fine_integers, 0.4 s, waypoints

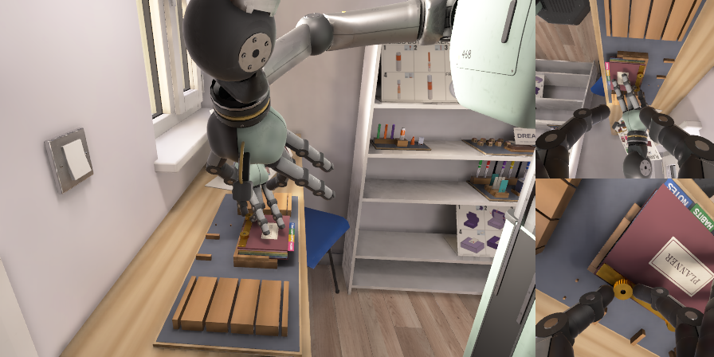R 568 -46 75, 0 1 -100, -67 75 0, 18, tips 0 -20 144, 23 94 136, 0 16 145, -23 98 133. L 522 215 272, -1 -57 -82, 100 -2 0, 30, tips 0 25 145, 23 -103 129, 0 -23 146, -23 -102 129. Base. Camera 473 642 455, 7 -92 -38, -100 -7 0
56775,-4576,7523,-11181,29293,76,1800,0,-2007,14438,2303,9417,13635,0,1563,14550,-2303,9758,13341,52196,21454,27199,18987,18541,-5966,3003,0,2470,14504,2303,-10288,12880,0,-2304,14624,-2303,-10237,12931,0,0,0

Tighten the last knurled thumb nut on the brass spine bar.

56684,-4650,7506,-16394,26665,85,2112,0,-2155,14334,2303,9666,13435,0,1701,14477,-2303,9752,13339,52197,21444,27192,18993,18543,-5965,3014,0,2462,14512,2303,-10280,12889,0,-2312,14619,-2303,-10228,12941,3,7,3
